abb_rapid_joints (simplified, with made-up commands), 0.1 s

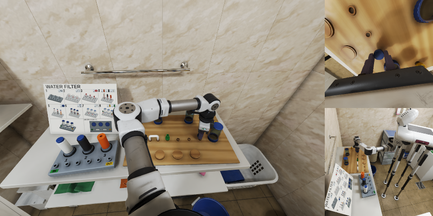R joints -49 95 95 102 86 84 34, 744 -18 873, -1 0 -100, 100 5 -1, 28. Torso joints 625. Base. Head 20 39. Camera 251 29 1428, 73 27 -63, 34 -94 0
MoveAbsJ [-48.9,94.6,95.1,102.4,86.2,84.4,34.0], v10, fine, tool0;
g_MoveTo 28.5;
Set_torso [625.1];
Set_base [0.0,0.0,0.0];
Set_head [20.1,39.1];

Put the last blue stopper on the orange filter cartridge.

MoveAbsJ [-53.9,96.3,92.9,105.6,84.4,85.9,34.3], v200, fine, tool0;
g_MoveTo 20.6;
Set_base [-0.2,0.1,0.0];
